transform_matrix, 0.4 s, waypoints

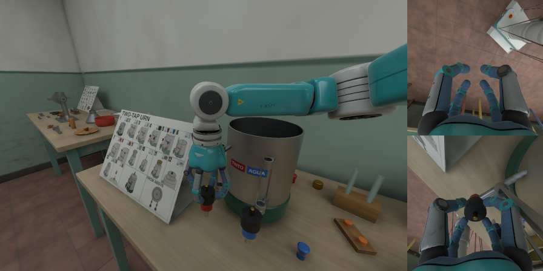R 407 -204 143, 0 1 -100, -84 -54 0, 44, tips 0 -28 123, 28 0 123, 0 29 123, -29 0 124. L 354 354 332, 0 -1 -100, -10 -100 1, 30, tips 0 22 123, 22 0 123, 0 -22 123, -22 0 123. Base. Camera 156 -47 397, 80 -48 -35, -51 -86 0
right matrix: 0.545 -0.839 -0.003 0.407 -0.839 -0.545 0.006 -0.204 -0.007 -0.001 -1.000 0.143; gripper: 0.044; thumb: 0.000 -0.028 0.123; index: 0.028 0.000 0.123; middle: 0.000 0.029 0.123; ring: -0.029 0.000 0.124
left matrix: 0.995 -0.098 -0.005 0.354 -0.099 -0.995 -0.006 0.354 -0.004 0.007 -1.000 0.332; gripper: 0.030; thumb: 0.000 0.022 0.123; index: 0.022 0.000 0.123; middle: 0.000 -0.022 0.123; ring: -0.022 0.000 0.123
base: 0.000 0.000 0.000

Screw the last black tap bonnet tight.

right matrix: 0.544 -0.839 -0.002 0.401 -0.839 -0.544 0.006 -0.198 -0.006 -0.001 -1.000 0.174; index: 0.030 0.000 0.123; ring: -0.029 0.000 0.123
left matrix: 0.995 -0.099 -0.005 0.354 -0.099 -0.995 -0.006 0.354 -0.004 0.007 -1.000 0.332
